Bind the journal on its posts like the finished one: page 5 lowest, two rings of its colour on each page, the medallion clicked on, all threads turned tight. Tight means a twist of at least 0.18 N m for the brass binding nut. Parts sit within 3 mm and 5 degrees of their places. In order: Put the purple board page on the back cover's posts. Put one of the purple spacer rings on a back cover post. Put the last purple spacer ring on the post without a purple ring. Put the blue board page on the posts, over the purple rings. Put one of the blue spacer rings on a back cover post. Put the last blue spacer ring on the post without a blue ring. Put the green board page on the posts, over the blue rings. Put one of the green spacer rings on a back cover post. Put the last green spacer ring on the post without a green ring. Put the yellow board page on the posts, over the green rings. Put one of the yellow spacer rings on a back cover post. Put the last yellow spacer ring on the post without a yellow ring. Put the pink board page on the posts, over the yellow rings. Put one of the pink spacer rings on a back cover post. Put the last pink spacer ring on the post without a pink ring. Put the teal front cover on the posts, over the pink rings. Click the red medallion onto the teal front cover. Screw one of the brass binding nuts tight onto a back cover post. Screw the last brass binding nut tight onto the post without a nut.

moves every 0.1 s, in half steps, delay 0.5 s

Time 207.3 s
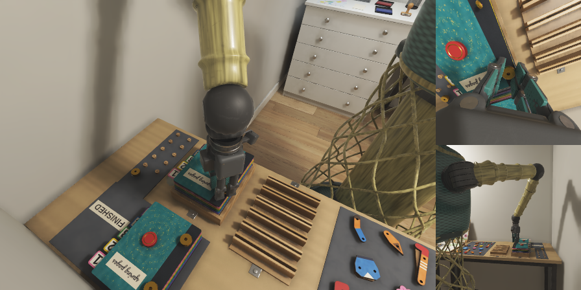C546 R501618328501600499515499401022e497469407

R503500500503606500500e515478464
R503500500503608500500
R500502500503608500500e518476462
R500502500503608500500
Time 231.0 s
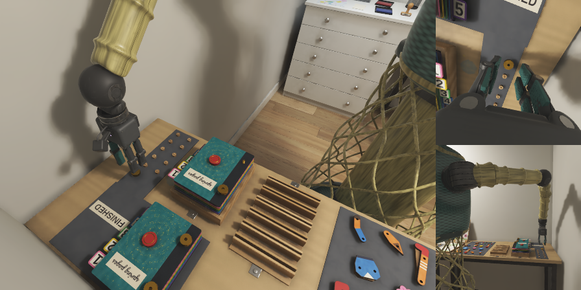C546 R438624353500600500415500552040e493484422

R503546500501498499500
R500538500
R500530500
R503524500
R501514499500500503500
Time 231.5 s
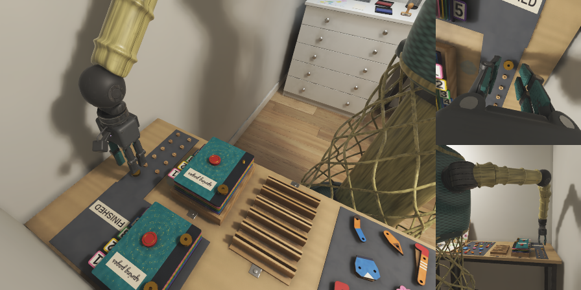C546 R439627353500600500415500552033e493488421

hold
R500498500
R501498501500500500479
hold
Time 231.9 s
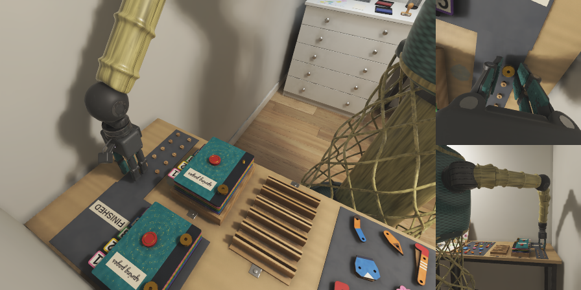C546 R438635353501600500414501552033e493493419

hold
hold
hold
hold
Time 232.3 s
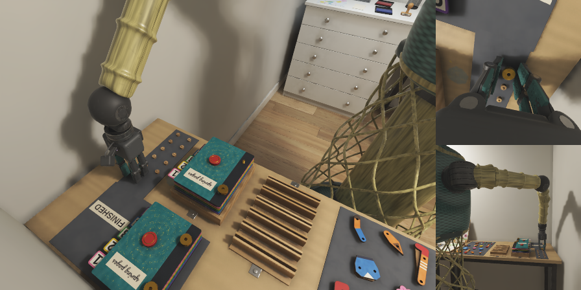C546 R439636353500600500414500552033e493493418

R501474499e500482511
R510446498e500456520
R538432498
R568436499
R586444498
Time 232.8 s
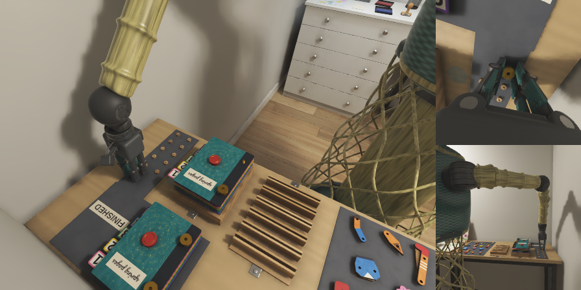C546 R439636353500600500414500552022e493493418

R593448496e513422504
R598454497e516426501
R599458499e517430494
R602466496e518434484
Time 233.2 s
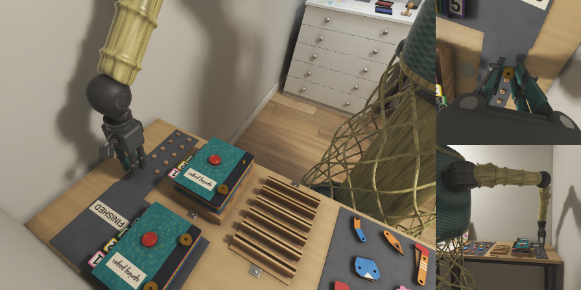C546 R444626353499600500414500552022e494479422

R605476496e519442471
R607484496e522446463
R607486496
R606486497
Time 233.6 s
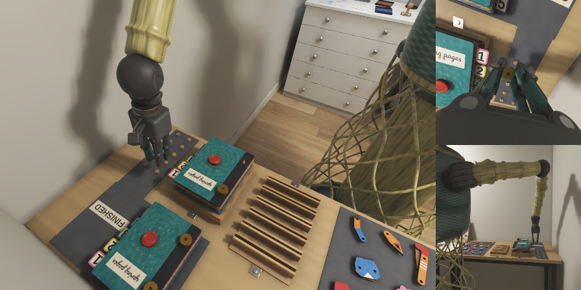C546 R464615353499600500414499551022e497462421

R605484496e532450439
R598486497
R586488498501502499500
R564490498
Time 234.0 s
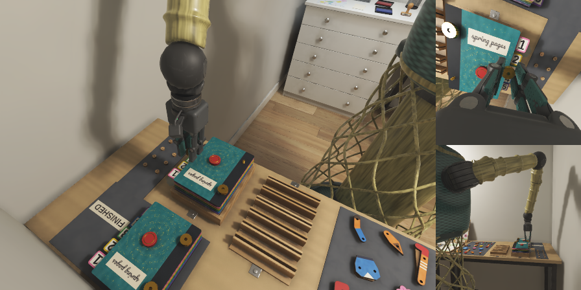C546 R486610352499600500414499551022e502449413

R541494498e517486474
R520498500e503498497
Re499500501
R500500500
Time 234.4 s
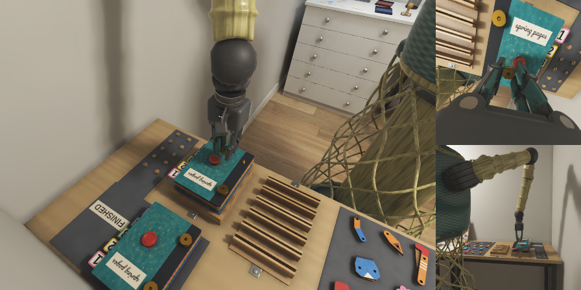C546 R508608352499600500414499552022e510439397

R501500499
hold
hold
hold
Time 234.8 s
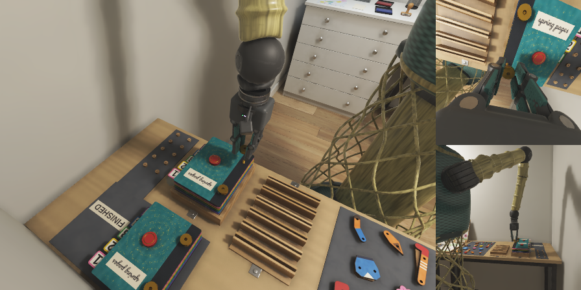C546 R515606351500600500415500552022e513436394

hold
hold
R503522500
R506542503
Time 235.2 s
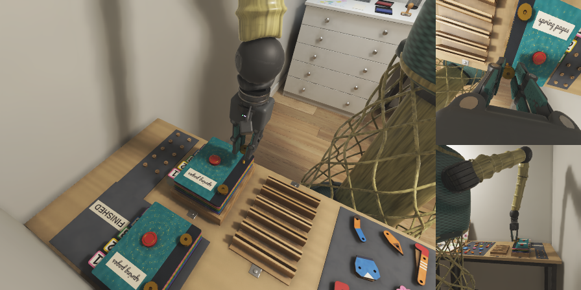C546 R515607351500600500415500552022e513436393

R503544503
R501530499
R501524501
R501518501
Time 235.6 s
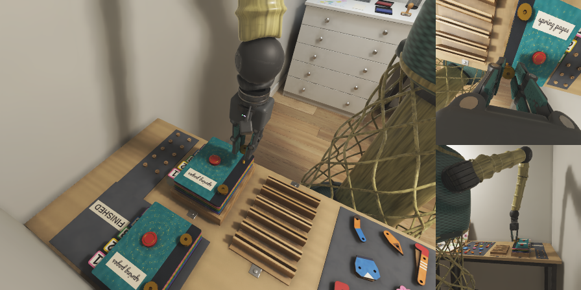C546 R515607351500600500415500552022e513438392

R500510500
hold
hold
R500502500500544500500e507498487
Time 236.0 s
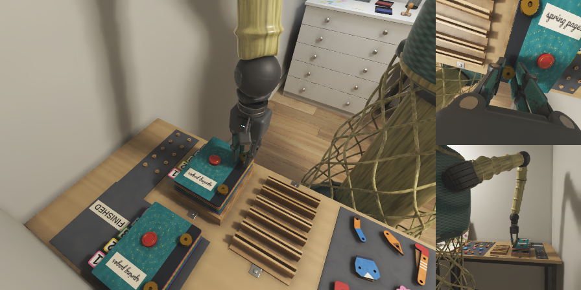C546 R516616351500600500415500552022e513443384

R500502500500588500500
R499502499500606500500
R499500499501608501500
R499500499501608501500
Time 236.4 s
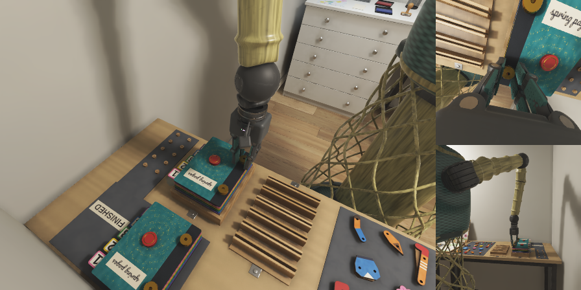C546 R516617352500600500415500552022e513444383

R499500499500608500500
R499500499501608501500
R497500500501608501500
R499500499501608501500
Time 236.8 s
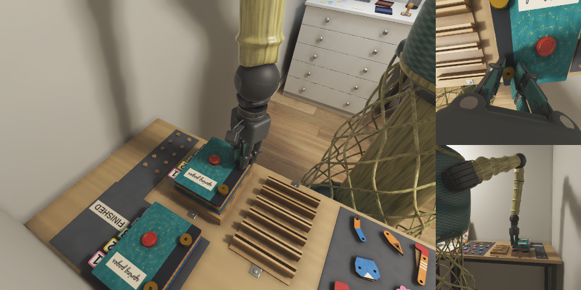C546 R516617352500600500460500592022e520441372

R499500499501608501500
R497500500500606500500
R497500500500606500500
R497500500501606501500
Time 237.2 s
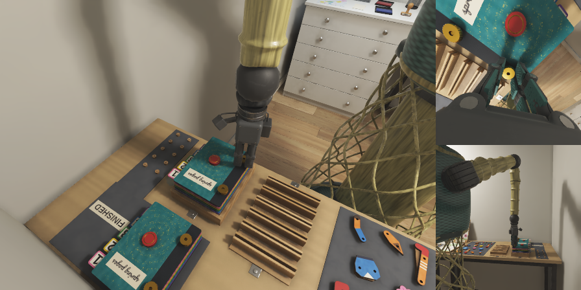C546 R516618352500600500538500593022e524441365

R499500499500606503500
R499500499500608503500
R497500500500606503500
R497500500500600503500
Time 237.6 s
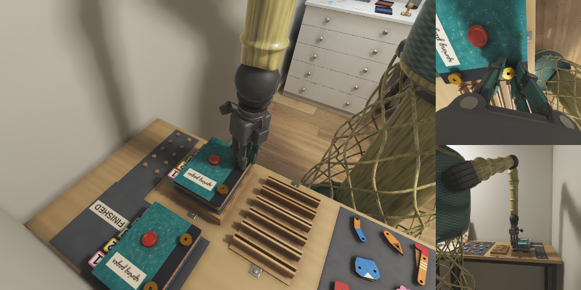C546 R516618352500600500593500537022e526441362

R497500500501596501500
R497500500501590501500
R497500500500588503500
R497500500500586503500
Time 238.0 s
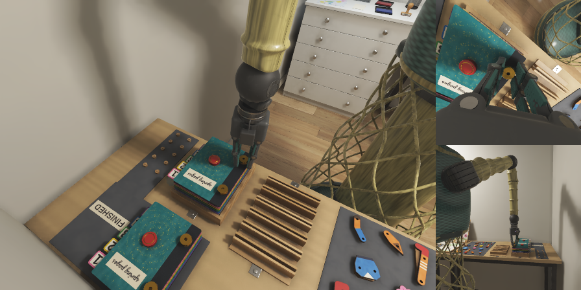C546 R516618352500600500591500460022e528441360

R497500500501582501500
R497500500501580501500
R497500500501560501500
R497500500501528501500
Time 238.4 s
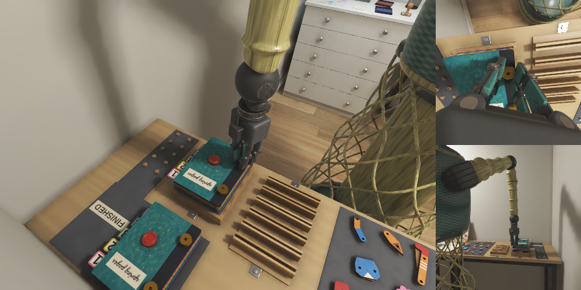C546 R516618351500600500544500410022e529441359

hold
hold
R497500500501498501514
hold
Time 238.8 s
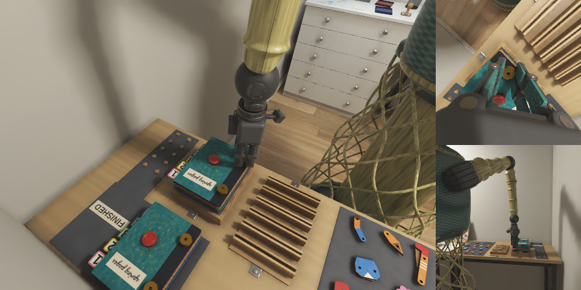C546 R516618351501600500485500401022e532441355

hold
hold
hold
hold
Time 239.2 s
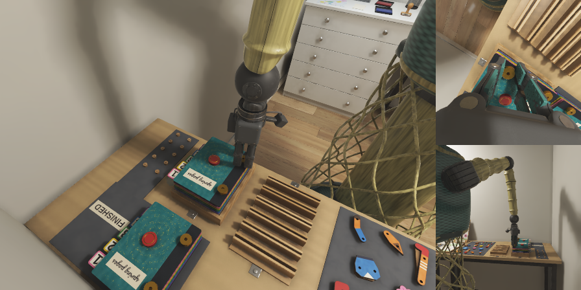C546 R516618351500600500478500403022e533441354

hold
hold
R501500501
R500500503
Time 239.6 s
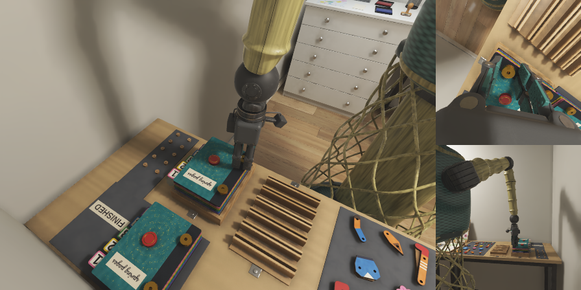C546 R516618351500600500478500402036e533441353

hold
R500500500
hold
hold
R500500500500472500500
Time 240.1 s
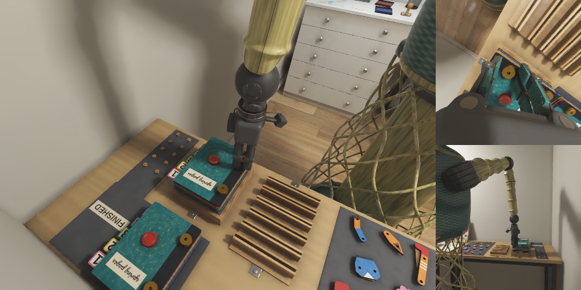C546 R516618352500600500479500402036e533441354

R500500500500428500500
R500500500500398500500
R500500500500388500500
R501500499501388499500
R501500499501390499500
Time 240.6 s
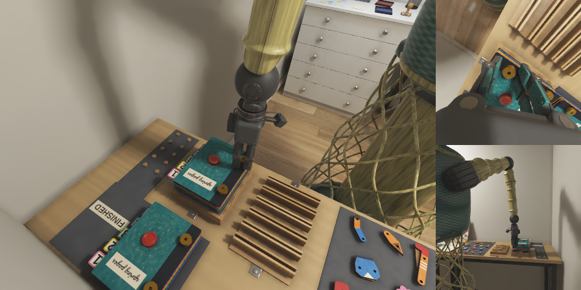C546 R516618352500600500481500402036e532441354

R501500499500390500500
R501500499499390499500
R500500500499390499500
R500500500500390500500
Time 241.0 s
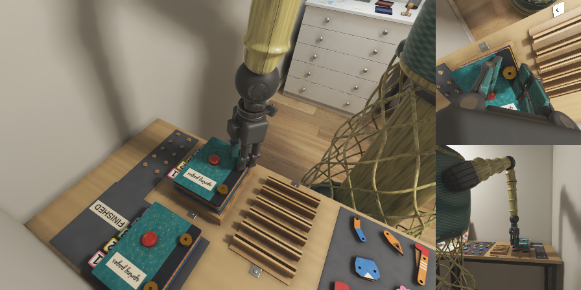C546 R516618352499600500553500415036e530441357

R500500500500388500500
R501498499501388499500
R501498499501390499500
R500500500500390500500
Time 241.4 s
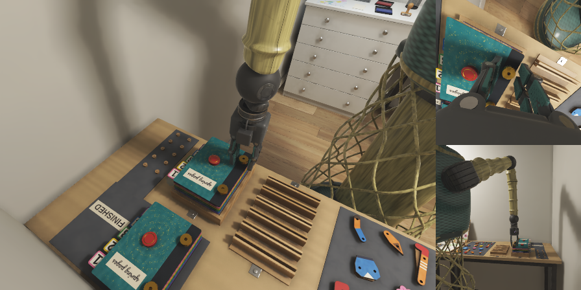C546 R516618351500600500598500482036e528441360

R501500501500390500500
R503500500500390500500
R501500499500390500500
R501500499500390500500e486502520
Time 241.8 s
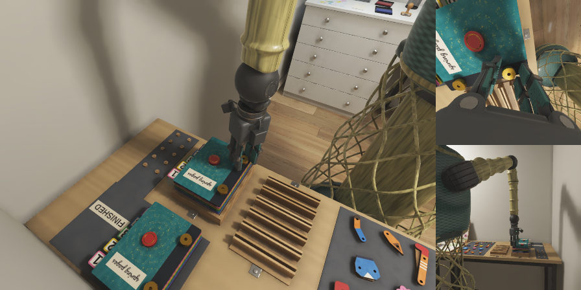C546 R516618351500600500579500561036e527441361

R500500500501390499500e482502524
R501500501501380499500
R500500500499384499500
R503500500499388499500
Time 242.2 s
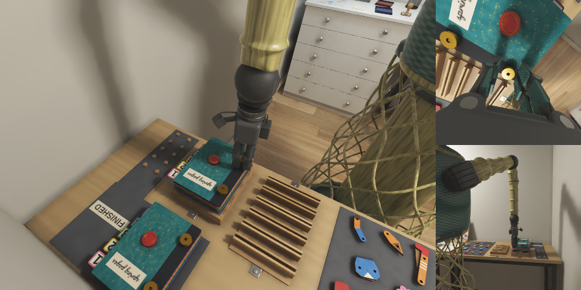C546 R516618352500600500508500600036e526441363

R500500500500390500500e471506544
R500500500500390500500
R500500500500388500500
R501500499499388499500
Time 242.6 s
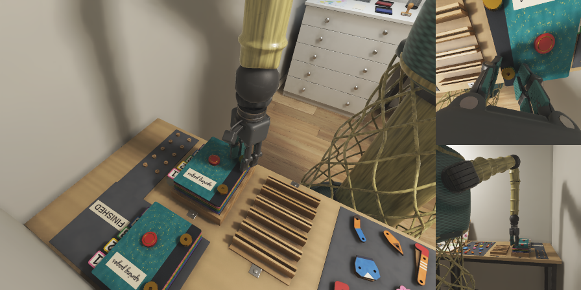C546 R516618352500600500432500573036e522441368

R503500500499392499500
R501500501500394500500e478512540
R501500499500394500500
R501500499500394500500
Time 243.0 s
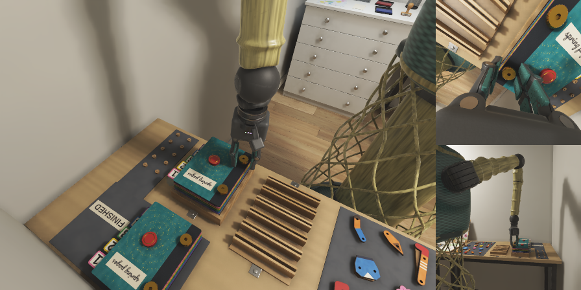C546 R516618352500600501400500498036e515443379

R500500500499394499500e489508523
R501500499499394499500
R500500500500410500500e493506516
R500498500500450500500
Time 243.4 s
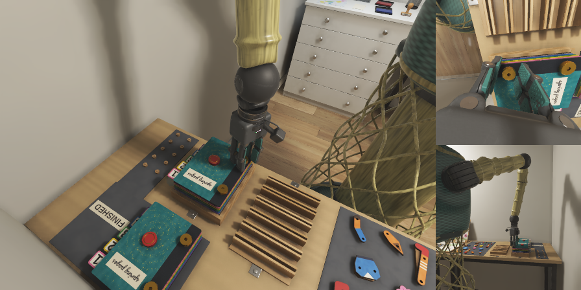C546 R516618352500600501433500426036e510446389

hold
R501500499500498500500
hold
R500500500
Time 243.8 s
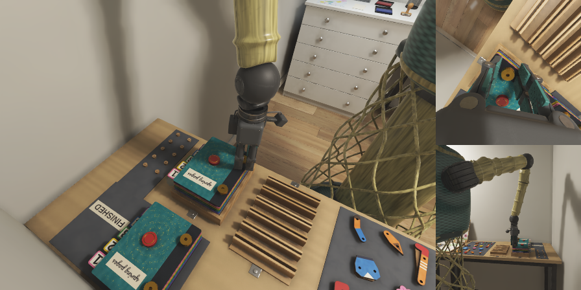C546 R516618351500600500504500400036e508448392

R497498500
R497496500500500500476
hold
hold
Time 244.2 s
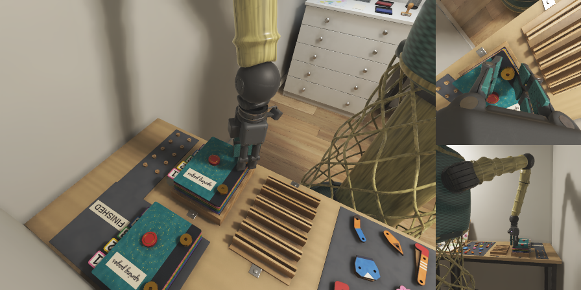C546 R516618351500600501518501402036e508448393

hold
R500500500500516500500
R500500500500556500500e503496491
R500500500500588500500e507494484
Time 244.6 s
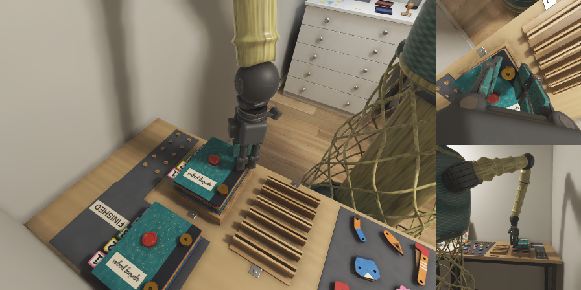C546 R516618352500600501518501402024e508448393

R500500500500602500500e510494481
R500500500501606501500e512494476
R500500500501606501500e514492472
R500500500501606501500
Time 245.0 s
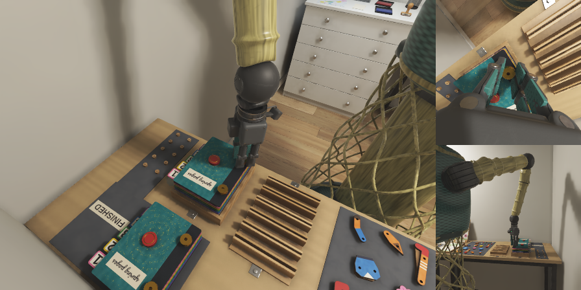C546 R516618352500600500508500400022e508447393

R500500500501606501500e524488459
R501500499501606501500
R501500499501608501500
R500500500501612501500e537488436
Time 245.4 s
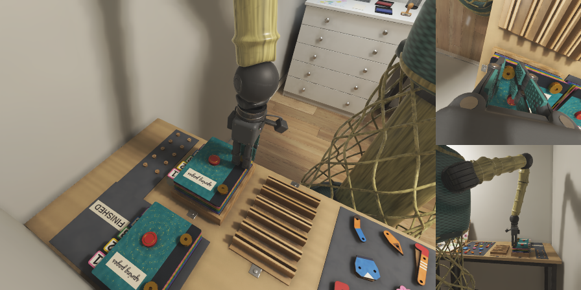C546 R516618352500600500437500422022e510446388

R500500500501612501500
R500500500501612501500
R500500500501612501500
R499502499501610501500
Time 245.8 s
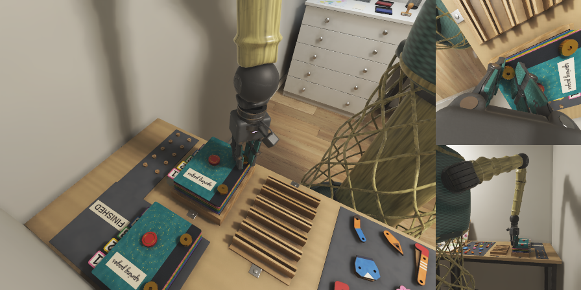C546 R516618352500600500400500490022e516443377

R499502499501610501500
R499502499501610501500
R499502499501610501500
R499502499501612501500
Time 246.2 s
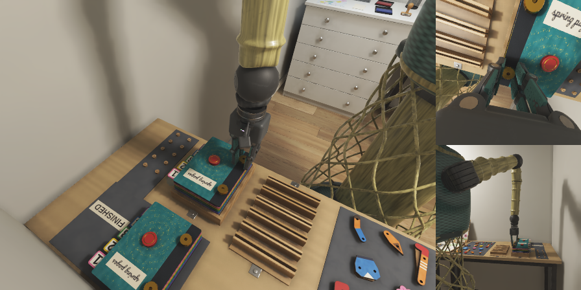C546 R516618352501600500426500568022e522441368

R499502499501612501500
R499502499500610500500
R499502499499610501500
R499502499499610501500
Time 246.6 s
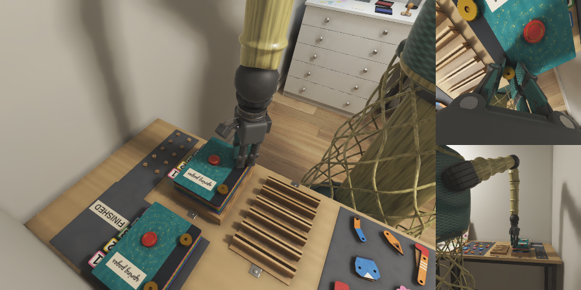C546 R516618352500600500500500600022e526441363

R499502499500612503500
R499502499500612503500
R499502501499610501500
R499502501499610501500
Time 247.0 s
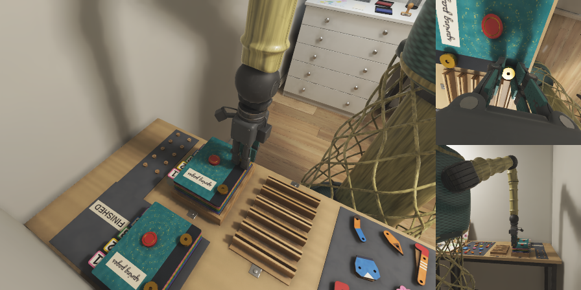C546 R516618352500600500574500567022e527441361

R499502501501612501500
R499502501501612501500
R500504500500610503500e504504493
R500504500500610503500
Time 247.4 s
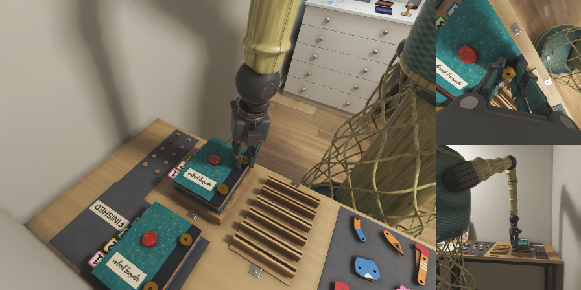C546 R516618351500600500599500490022e529441359

R499504501500612500500
R499504501500608500500
R499504501501574501500
R499504501501530501500
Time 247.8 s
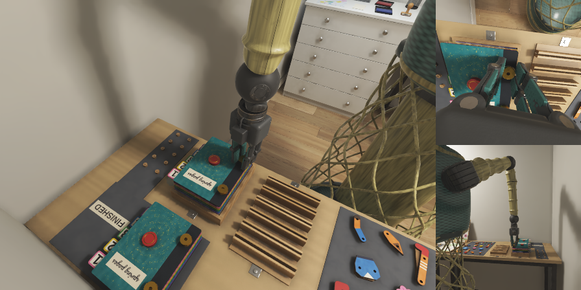C546 R516618351500600500559500419022e530441357

hold
R499504501500498500500
hold
R499504501500498500510
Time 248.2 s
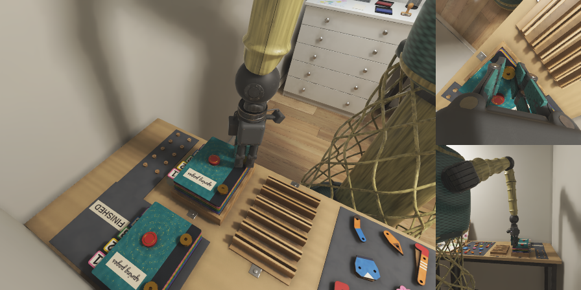C546 R516618351500600500484500401022e533442353

R499504501500498500509
hold
hold
R501498499500494500500
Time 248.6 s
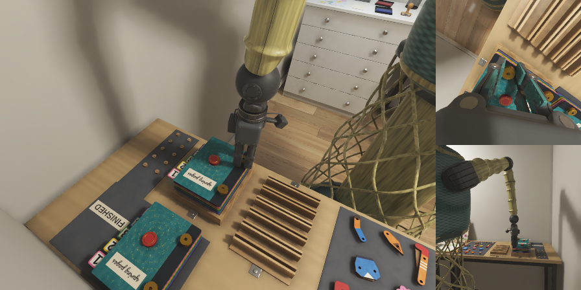C546 R516618351500600500477500403022e533442353

R503498497500462500500
R501500499500418500500
R500500500500394500500
R499500501501388499500
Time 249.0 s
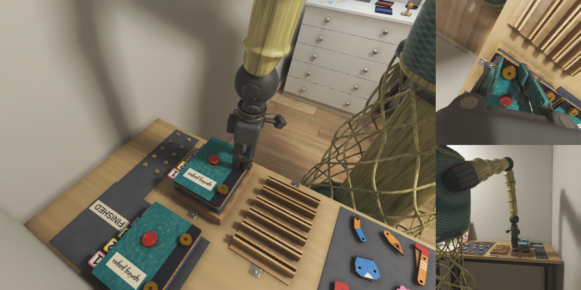C546 R516619352500600500478500403031e533442353

R500498500501388499500
R501498499500390500500
R501500499499390499500
R500500500501390499500
